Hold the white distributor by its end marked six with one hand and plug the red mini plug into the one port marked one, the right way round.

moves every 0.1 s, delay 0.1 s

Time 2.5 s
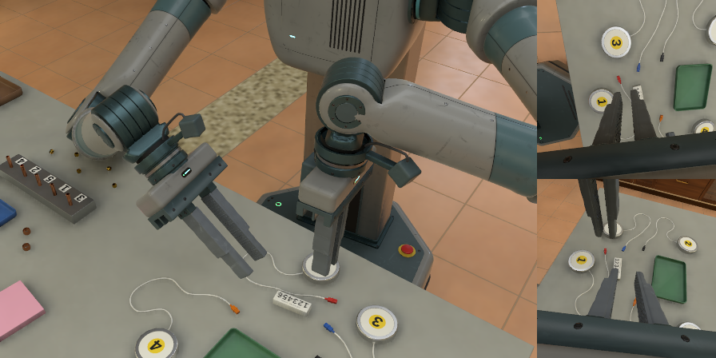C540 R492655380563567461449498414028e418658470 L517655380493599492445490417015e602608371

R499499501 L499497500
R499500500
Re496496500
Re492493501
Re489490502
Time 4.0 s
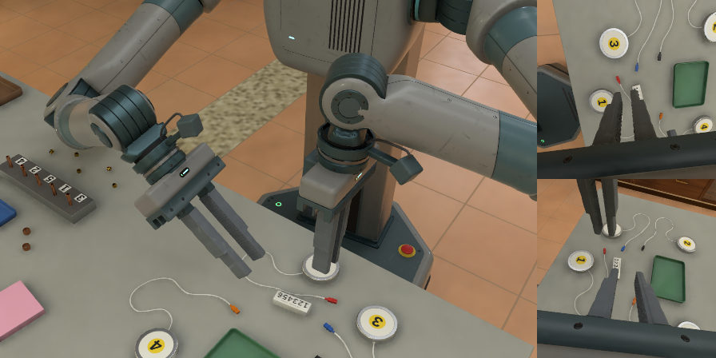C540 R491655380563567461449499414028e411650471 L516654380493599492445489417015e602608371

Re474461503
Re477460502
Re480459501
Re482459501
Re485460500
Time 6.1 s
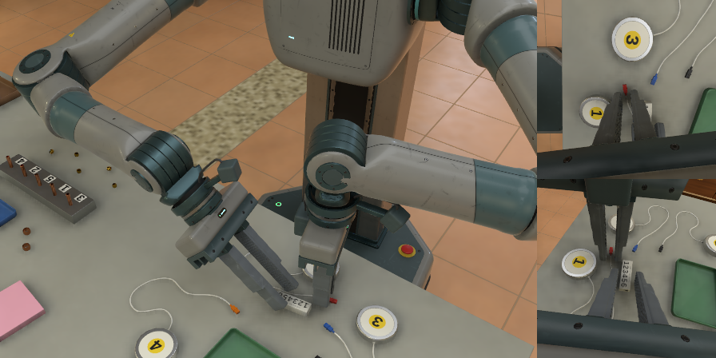C540 R504672378565568466454500411028e404630465 L517674381500600500465500406015e601619373

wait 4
L500498502
R500498502
L499498502
R499498502
hold
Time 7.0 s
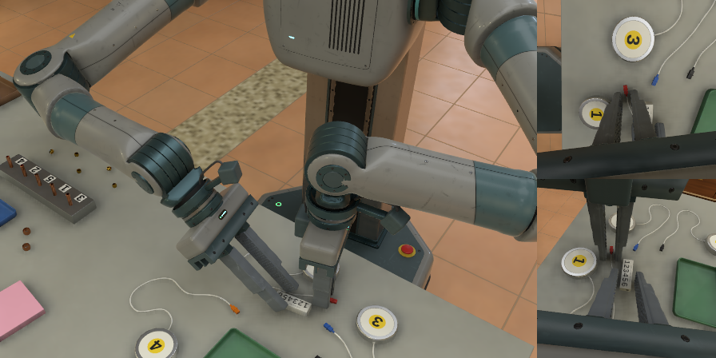C540 R504672378565568466453500411028e404631465 L517675381500600500465500406015e601620373

hold
hold
R501500501 L501499501499500500500
R501500500 L501499500
hold
hold
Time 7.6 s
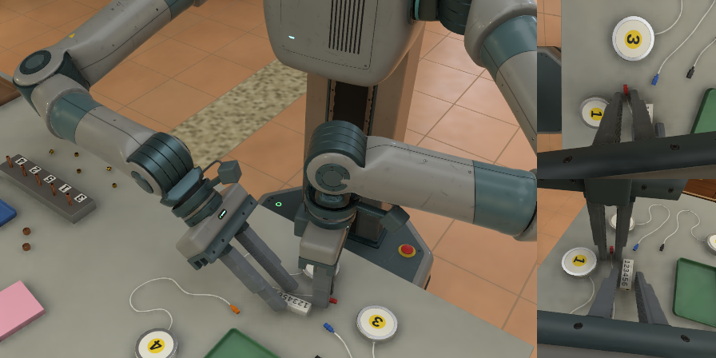C540 R504672378565568466453500411028e404631465 L517675381500600500465500406015e601620373

hold
R500499501500500500472 L500499501500500500485
hold
hold
hold
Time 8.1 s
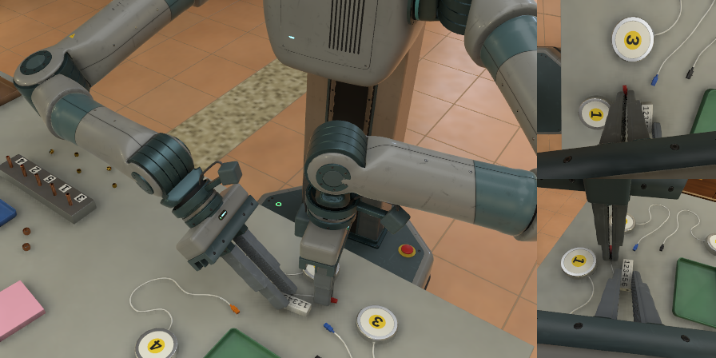C540 R504672378565568466454500411017e404631465 L517675381500600500465500406005e601620373

hold
R500497501 L500497501
R500494501 L500494501500501500500
R501489501500499501500 L500490501499503500500
R501486501500498502500 L500487502498506500500
R502485500499496503500 L500487502496513502500
R503487499498493505500 L499489503495521503500
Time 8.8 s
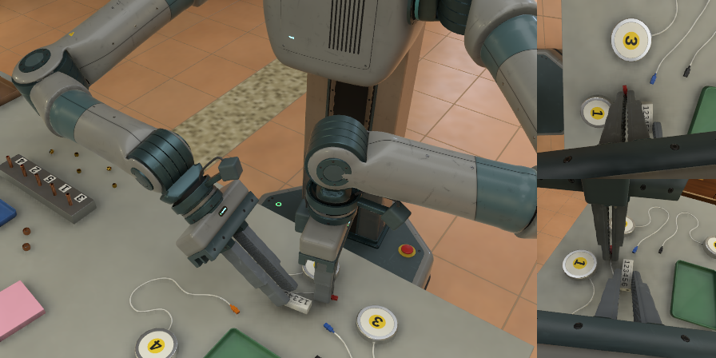C540 R504670378564569467454500411017e405629464 L517672381500600499462499407005e601618373

R504489498498491507500 L499491503493528504500
R505490498498490509500 L498493504492533504500
R504491498498489510500 L498494504491535505500e513495502
R504492498498489510500 L498495505491536505500e516494502
R504491497498489510500 L498495505491536505500
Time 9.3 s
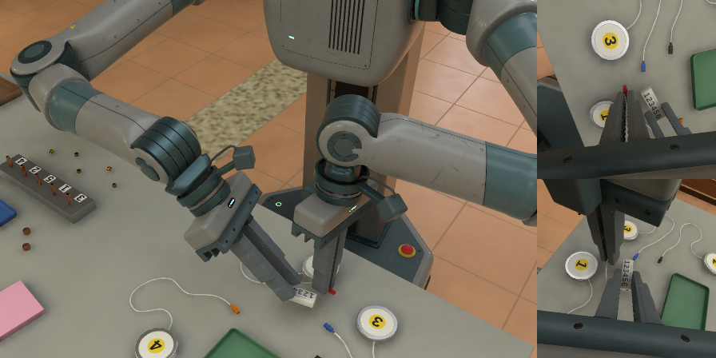C540 R506665377561575473466493406017e408622459 L517669382492599491430488430005e604616373

R504491497498489510500 L498494505491536505500
R504490497497489510500 L497494505491536505500
R504491497497489510500 L497494506490536505500
R504492498498490509500 L497494505491534505500
R503493498498491508500 L498495504492530504500
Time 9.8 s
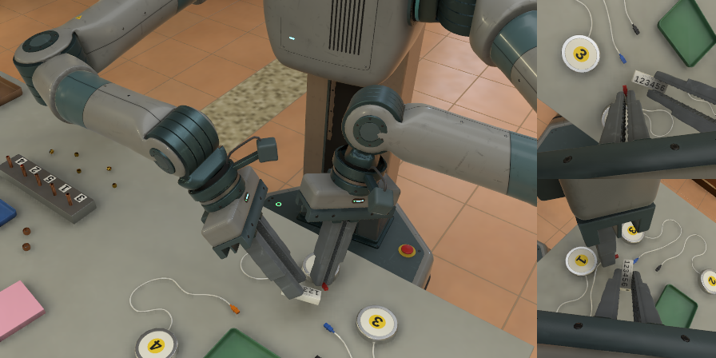C540 R508662375552583480485486402017e415613450 L516667384477596485405474483005e614615375

R502495499499493506500 L498495501495522503500
R501496499 L498496499496514502500
R500497500499498502500 L499497497498507501500
L499498497
hold
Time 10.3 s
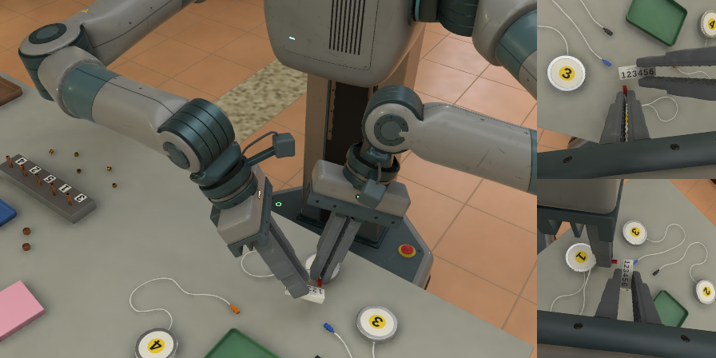C540 R508660374548586483494484401017e418610448 L515666383469594486405470510005e618614376

hold
hold
R500499501500500499500 L499499499500501500500
L499499498501501500500
L499499497
L499499498
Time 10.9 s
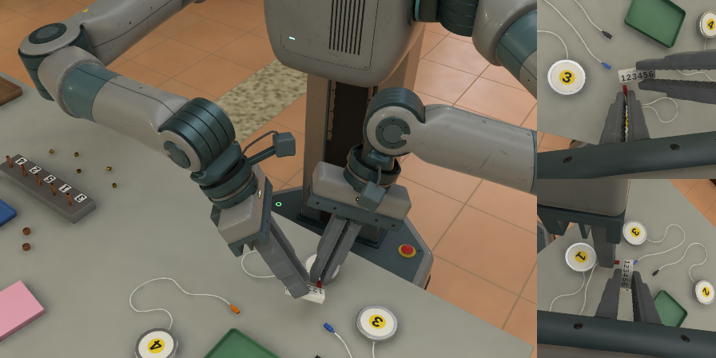C540 R509660374548586483494484402017e418610448 L515666382469594486405470511005e618614376

L499499498
L500498497
L500498496499501500500
L500498496
L500498495498501499500
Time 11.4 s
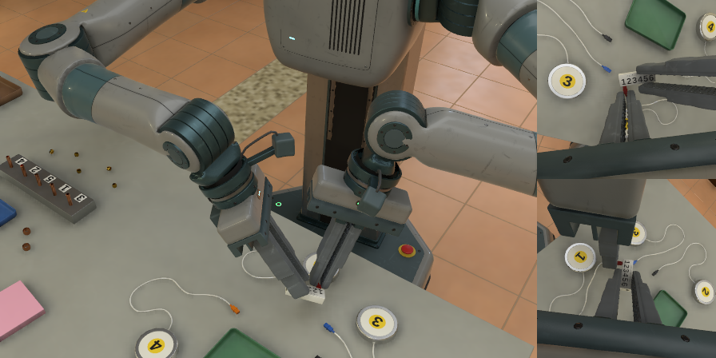C540 R508660374548586482494483402017e418610448 L515665380469594487405470512005e618614376

L499498494
L499498494498500500500
L499498493497500500500
L500497492e501497500
L500497492497500500500e500497500
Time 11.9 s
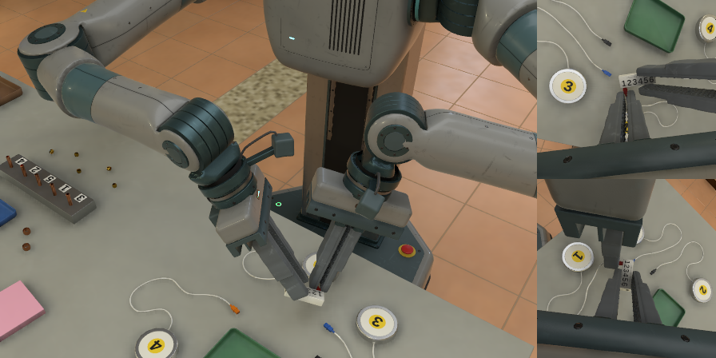C540 R508660373548586481492482402017e417610448 L515665379469594487405471514005e618614376

Le500497500
hold
L500498495
L500498496
L500498498499498500500
L500499502500498500500
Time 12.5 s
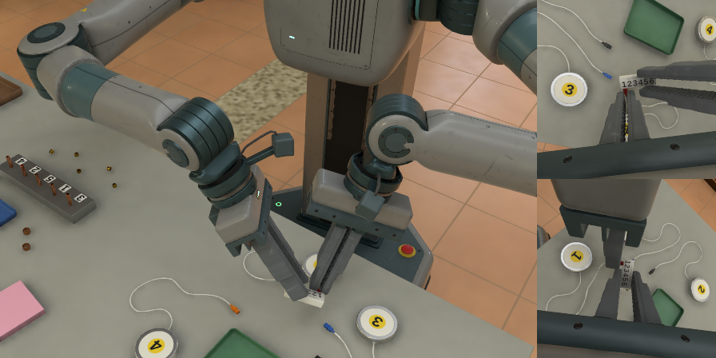C540 R508660373548585480492481402017e417610448 L515665378469594487405471515005e618613376

L500499504501498500500
R501500506 L500499506501498500500
L500499505
hold
hold
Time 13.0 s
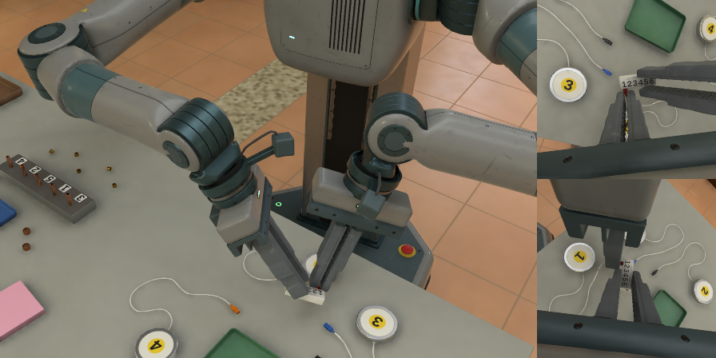C540 R508660374548586482494483402017e418610448 L515665380469594487405471512005e618613376

hold
L500499498499501500500
L500498496497502499500
L500498494497503499500
L500497493496502499500
L500497492496501500500
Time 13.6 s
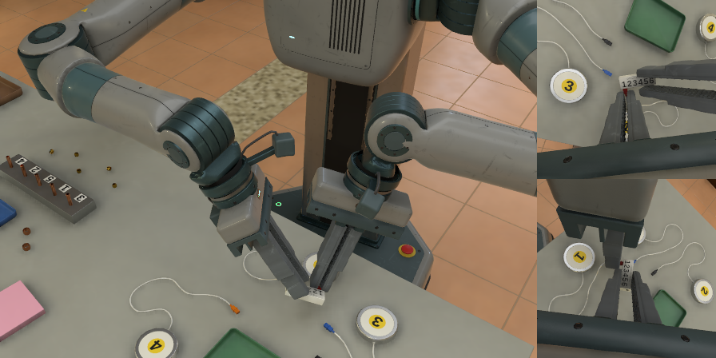C540 R508660374548586481493483402017e417610448 L515665379470594487405471514005e618613376

L500497491495500500500
L500497491494500500500
L499497493493498501500
L499498494494496501500
L499498495497494501500
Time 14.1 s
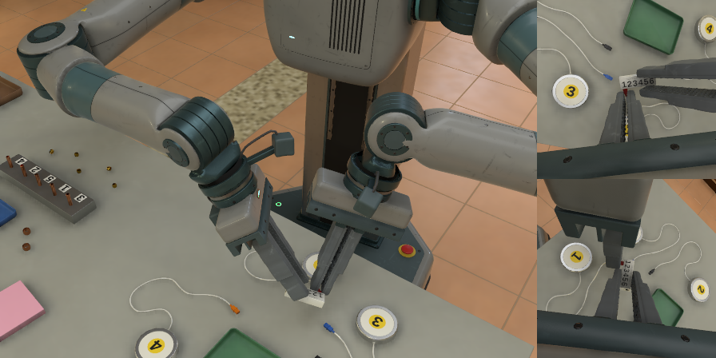C540 R508660373548585479492481402018e417610448 L515665378470594484405472517005e618613376

L499497495500495501500
L500497495503498500500
L500497495503502499500
L500497495503505499500
L500498496501506499500
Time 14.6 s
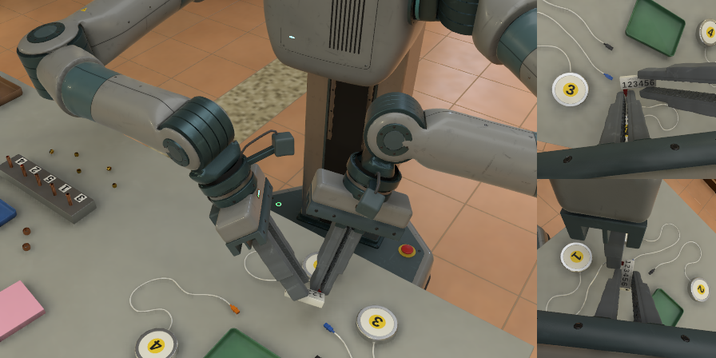C540 R508660373548585480492481402018e417610448 L515665377470594486405472514005e618613376

L500498496498506499500
L500498497495503500500
L499498497493500500500
L499498497495497501500
L499498497497495501500
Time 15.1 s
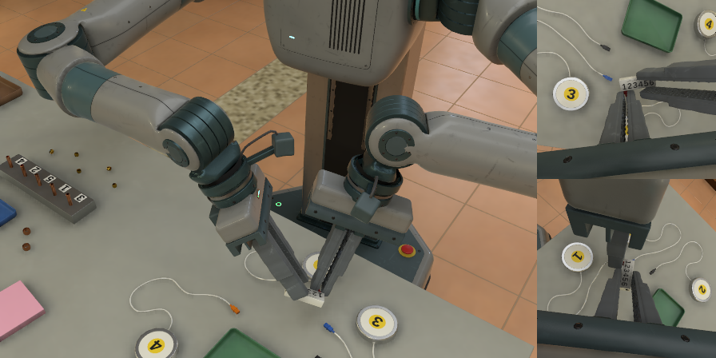C540 R508660373548585480492482402018e417610448 L515665377470594486406473520005e618613376

L500498499500495501500
L500499502501496501500
L500500506501497501500
L500500507501497500500
L500499506
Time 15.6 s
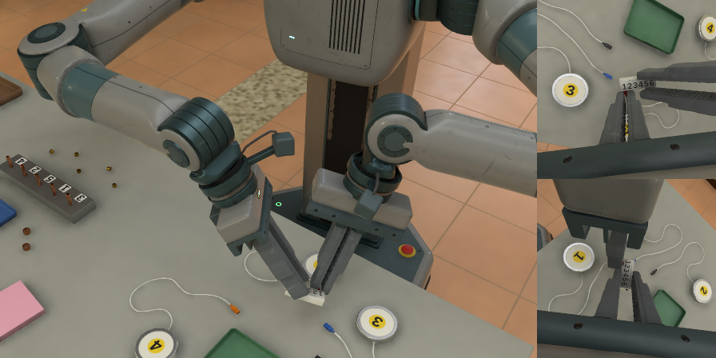C540 R508660374548586481493483402018e417610448 L515665378470594486405472516005e618614376

L500499504
hold
hold
L500499502500501500510
L500499502500500500508
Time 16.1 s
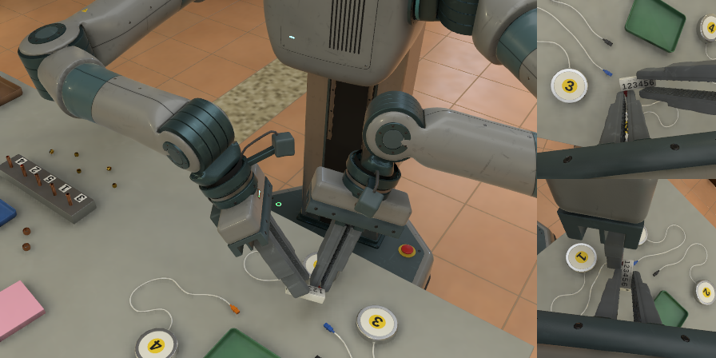C540 R509660374549586483494484401017e418610448 L515665379470594486405472514005e618614376

L500498502500500500500e501496499
L501494503
L504487504
R500499501500501500500 L509477505499500500500
R499500502501502498500 L514468504497499499500
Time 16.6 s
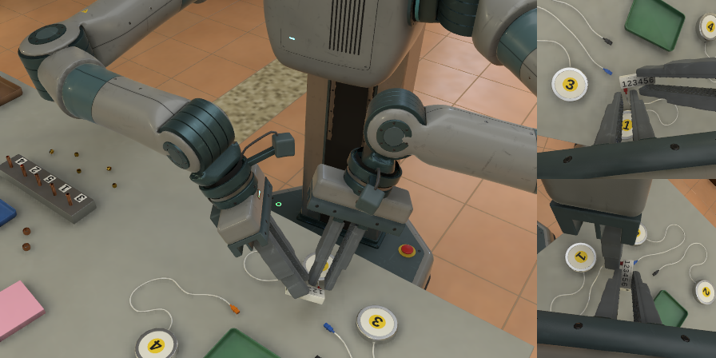C540 R508660374548586483494484402017e418610448 L515664380470594486405472514013e618612376

R498504503502507494500 L522460501493497497500
R496507505503512489500 L527455498490496496500
R495511506504517484500 L530454495488496495500
R493512507505520482500 L528458494488496496500
R492514508505520481500e476534530 L520470496491497497500
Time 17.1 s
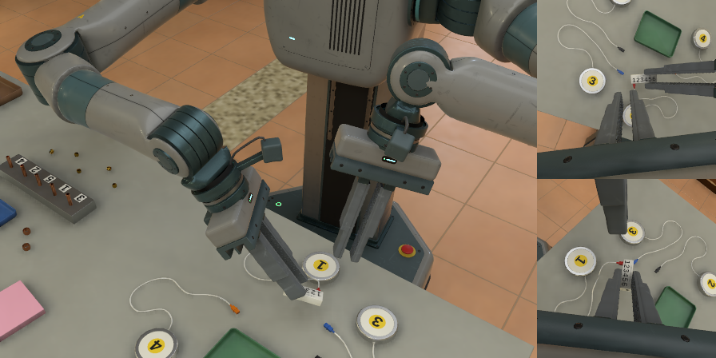C540 R507663375556580478478489403017e411619454 L526646379474593474404477513013e624601377

R491515508505519483500 L512482498495498498500
R491517508504514487500
R493516507502509491500
R496513505
R498509503500502498500
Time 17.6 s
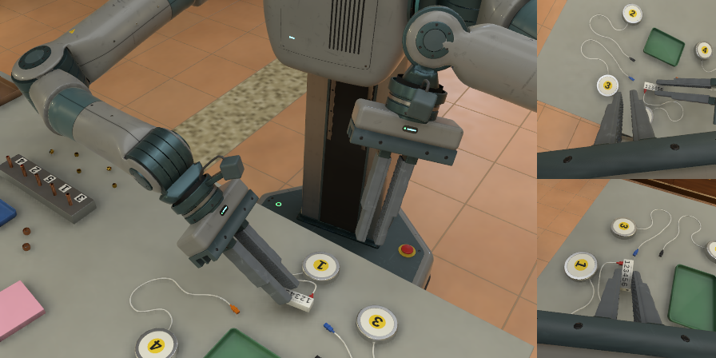C540 R504670378566569469456502410017e405630464 L530640378477592468403480512013e625598377

hold
R500502501
hold
hold
hold
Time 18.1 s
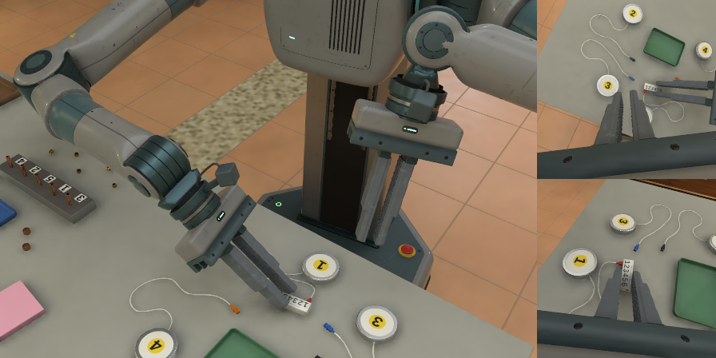C540 R504672378566568468455502411017e405631465 L530640378477592468403480512013e625598377

R500498501500500500515
hold
hold
hold
hold
R498493502
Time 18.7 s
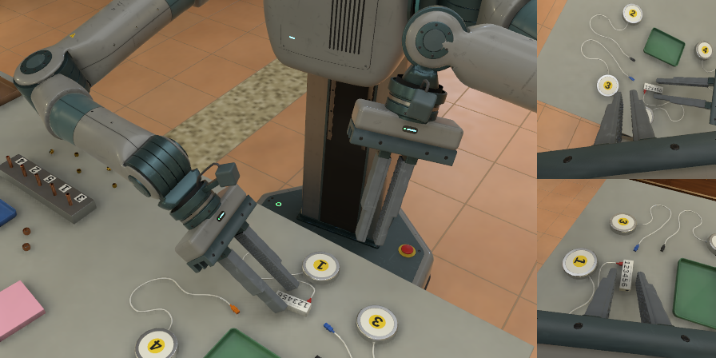C540 R504672378566568468455502411032e405631465 L530640378477592468403480512013e625598377

R496485504500500501500
R492476507500502504500
R488470513500504508500
R484468519500507515500
R480468525500509521500
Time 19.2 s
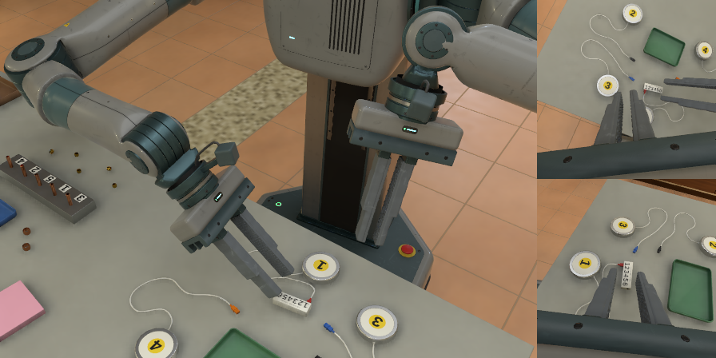C540 R501664381561572467452500412032e402625465 L530640378477592468403480512013e625598377

R478469528500511525500
R477470529500512526500
R479474525499510522500
R483480520499508518500
R489488513500505511500
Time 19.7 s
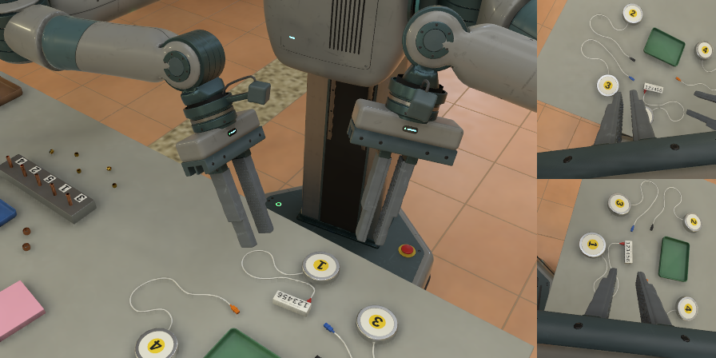C540 R493652392529587459442482420032e400602462 L530640378477592468403480512013e625598377

hold
hold
hold
hold
hold
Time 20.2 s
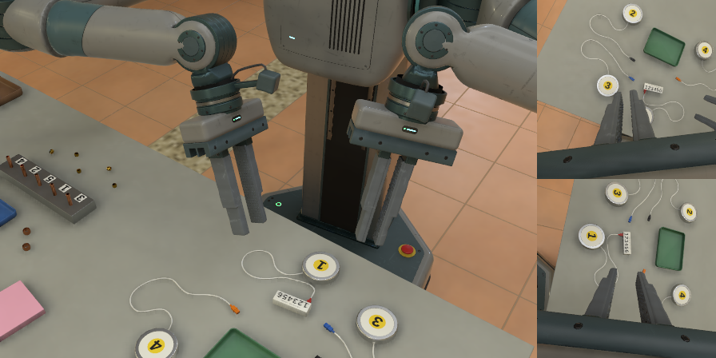C540 R491650394521589459441478422032e401596461 L530640378477592468403480512013e625598377

hold
hold
hold
hold
hold
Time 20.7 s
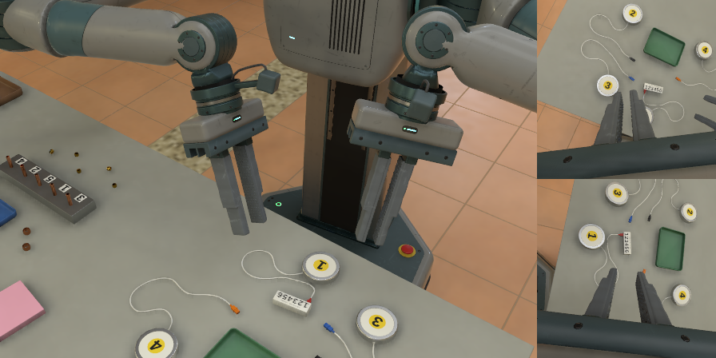C540 R491650394521589459441478422032e401596461 L530640378477592468403480512013e625598377

done
